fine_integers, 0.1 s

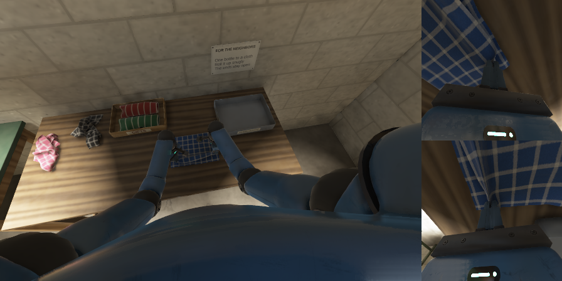R 497 -120 34, -8 0 -100, 100 -1 -8, 3. L 491 118 34, -8 0 -100, -70 71 6, 2. Base. Camera 94 -13 928, 47 -9 -88, -19 -98 0
49671,-12025,3448,-21861,-21692,910,268,49102,11783,3389,11640,-28336,-493,240,0,0,0

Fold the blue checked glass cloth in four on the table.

49672,-12121,3316,-21867,-21703,934,366,49122,11779,3257,11644,-28345,-534,368,3,7,-1
